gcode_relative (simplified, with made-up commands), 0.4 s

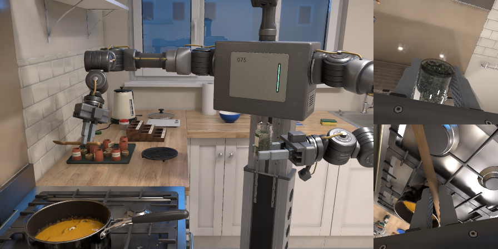R 555 -439 1141, 42 12 -90, -89 25 -39, 11. L 531 155 1209, 60 -80 -4, 80 60 0, 42. Base. Camera 1323 410 1496, -83 -49 -26, -51 86 1

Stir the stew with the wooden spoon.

T1 G91 G1 X86.7 Y59.0 Z54.7 A13.3 B-12.8 C-11.5 S0.0
T2 G91 G1 X0.0 Y0.0 Z0.0 A0.0 B0.0 C0.0 S33.0
